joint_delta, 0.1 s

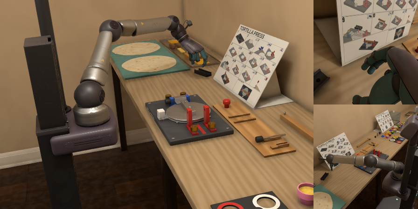R joints -60 57 -52 52 6 71 90, 638 325 95, 15 10 -98, 55 -83 0, 50, tips 15 14 124, 23 80 125, 6 80 125, -10 40 66, -22 39 59. Torso joints 580. Base. Camera -29 -1466 682, 22 90 -39, 96 -26 -7

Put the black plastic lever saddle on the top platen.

R522478550513492408341504t500498500i500502500m500501500r500500499l500500500 B500500500
